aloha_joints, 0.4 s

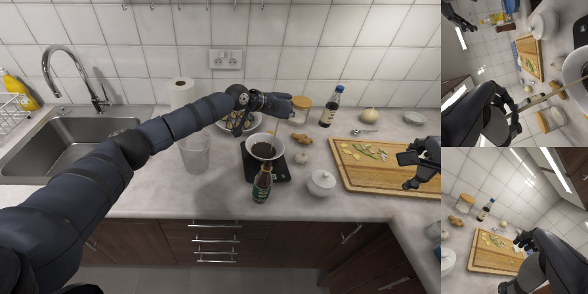R joints 42 60 -37 126 26 -79 59, 559 -297 261, 36 -6 -93, 92 -16 37, 80, tips 15 -1 124, 21 94 125, 4 95 125, -13 95 122, -27 96 107. L joints 67 20 -65 64 85 -30 -95, 765 13 218, 86 -14 -48, 16 99 0, 0, tips 17 -37 106, 19 -54 107, 6 -44 64, -10 -42 58, -22 -42 52. Torso joints 831. Base. Head 18 45. Camera 128 26 635, 67 22 -71, 32 -95 0
[1.175, 0.346, -1.130, 1.119, 1.484, -0.524, -1.659, 0.00, 0.017, -0.037, 0.106, 0.019, -0.054, 0.107, 0.006, -0.044, 0.064, -0.010, -0.042, 0.058, -0.022, -0.042, 0.052, 0.734, 1.052, -0.642, 2.204, 0.460, -1.384, 1.025, 0.83, 0.015, -0.001, 0.124, 0.021, 0.094, 0.125, 0.004, 0.095, 0.125, -0.013, 0.095, 0.122, -0.027, 0.096, 0.107, 0.831, 0.000, 0.000, 0.000, 0.321, 0.785]

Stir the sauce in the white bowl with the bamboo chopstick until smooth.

[1.163, 0.401, -1.141, 1.210, 1.438, -0.519, -1.585, 0.00, 0.018, -0.040, 0.105, 0.020, -0.051, 0.106, 0.006, -0.044, 0.065, -0.010, -0.041, 0.058, -0.021, -0.041, 0.052, 0.735, 1.051, -0.642, 2.206, 0.460, -1.387, 1.025, 0.83, 0.015, 0.000, 0.124, 0.021, 0.094, 0.125, 0.004, 0.095, 0.125, -0.012, 0.095, 0.122, -0.027, 0.096, 0.107, 0.831, 0.000, 0.000, 0.000, 0.320, 0.785]
